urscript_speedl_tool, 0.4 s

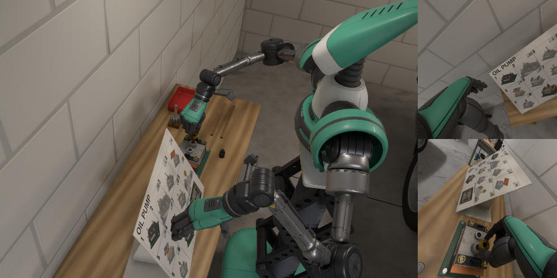R 51 1003 1133, 0 100 0, -51 0 -86, 9, tips 15 29 124, 16 63 125, 7 44 68, -10 40 60, -21 40 54. L 68 790 554, 0 100 0, 100 0 -9, 96, tips 15 12 123, 21 -106 124, 4 -106 125, -13 -107 122, -28 -104 102. Base. Camera 1132, 7 67 74, 99 -11 0

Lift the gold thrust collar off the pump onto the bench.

speedl(in_tool([-0.001, 0.000, -0.015, 0.00, 0.00, 0.00]), a=5) # right
rq_move(255) # right
set_thumb([0.000, 0.000, 0.000]) # right
set_index([0.000, 0.000, 0.000]) # right
set_middle([0.000, 0.000, -0.008]) # right
set_ring([0.000, 0.003, -0.007]) # right
set_little([-0.001, 0.003, -0.006]) # right
speedl(in_tool([0.000, 0.000, 0.000, 0.00, 0.00, 0.00]), a=5) # left
rq_move(0) # left
set_thumb([0.000, 0.000, 0.000]) # left
set_index([0.000, 0.000, 0.000]) # left
set_middle([0.000, 0.000, 0.000]) # left
set_ring([0.000, 0.000, 0.000]) # left
set_little([0.000, 0.000, 0.000]) # left
set_base([0.000, 0.000, 0.000])
